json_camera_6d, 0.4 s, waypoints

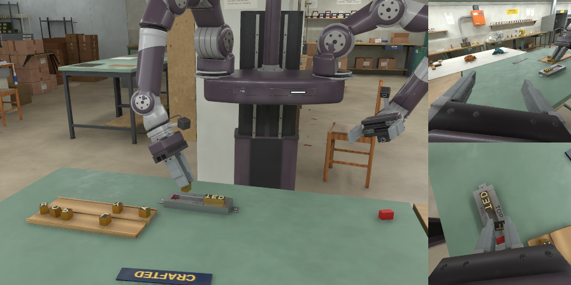R -74 97 952, 45 89 5, -43 27 -86, 21. L 412 -20 969, -63 31 -72, -72 11 68, 94. Base. Camera 1312, 0 -95 -31
{"right": {"position": [-0.074, 0.097, 0.952], "rotation": [0.785, -0.363, -0.502, -0.429, 0.266, -0.863], "gripper": 0.021}, "left": {"position": [0.412, -0.020, 0.969], "rotation": [-0.287, -0.946, -0.151, -0.723, 0.110, 0.682], "gripper": 0.094}, "base": [0.000, 0.000, 0.000]}

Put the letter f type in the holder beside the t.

{"right": {"position": [-0.037, 0.106, 0.961], "rotation": [0.836, -0.415, -0.358, -0.251, 0.291, -0.923], "gripper": 0.000}, "left": {"position": [0.412, -0.019, 0.969], "rotation": [-0.287, -0.946, -0.150, -0.723, 0.111, 0.682], "gripper": 0.094}, "base": [0.000, 0.000, 0.001]}
